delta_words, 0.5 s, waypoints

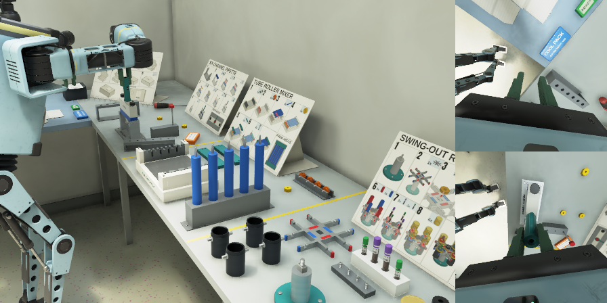R -442 466 1927, 1 100 0, 68 -1 73, 26. L -749 514 2108, -1 100 0, 65 1 76, 30. Base. Camera 1508, 0 38 93, 100 0 0

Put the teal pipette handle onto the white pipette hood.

R right 1 down 1 away 1 tipaway 1 open 44 L right 0 tipaway 0 B500500500
